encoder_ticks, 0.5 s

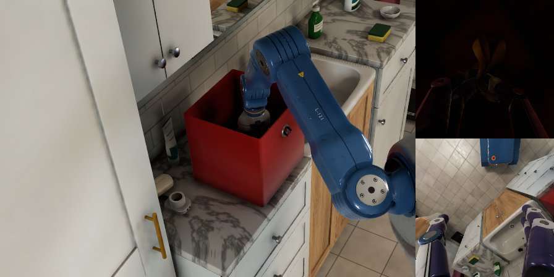R joints 161 0 85 0 -75 -90, 547 -225 382, 0 0 -100, 0 100 0, 126, tips 0 -75 146, 12 74 147, -12 74 147. L joints 131 14 89 -18 -34 98, 606 321 99, 11 4 -99, 9 -100 -3, 0, tips 0 4 144, 12 -15 143, -12 -7 149. Torso joints 777. Camera -574 575 1126, 77 -8 -63, -18 -98 -10
3879,2048,3014,2048,1194,1024,126,0,-75,146,12,74,147,-12,74,147,3538,2209,3065,1846,1656,3160,0,0,4,144,12,-15,143,-12,-7,149,777

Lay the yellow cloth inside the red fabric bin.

3880,2048,3014,2048,1194,1024,126,0,-75,146,12,74,147,-12,74,147,3455,2201,3017,1852,1773,3157,0,0,-23,126,12,-7,140,-12,23,132,777
